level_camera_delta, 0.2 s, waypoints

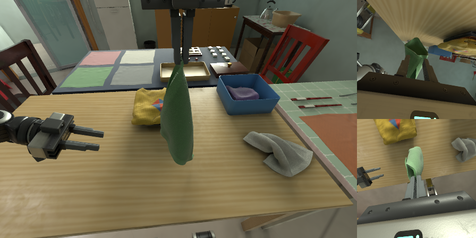R 5 107 265, 0 100 4, 99 0 10, 4. L -228 326 235, 93 37 8, -8 0 100, 34. Base. Head -6 46. Camera 1233, 0 72 70, 100 0 0

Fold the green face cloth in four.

R495506500500502500496 L507499499500500495500 B500500500 E497500
